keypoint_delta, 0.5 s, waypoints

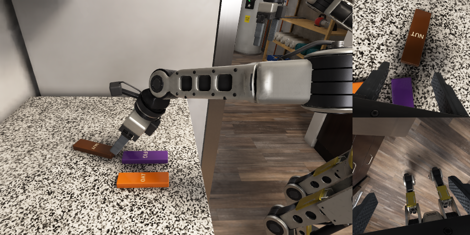R 323 175 841, 0 100 0, 67 0 74, 110. L -128 360 469, -55 82 13, 23 0 97, 66. Camera 416, 2 52 85, 100 -3 0

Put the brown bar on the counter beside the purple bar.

R500500500 L462528504491486512479486516
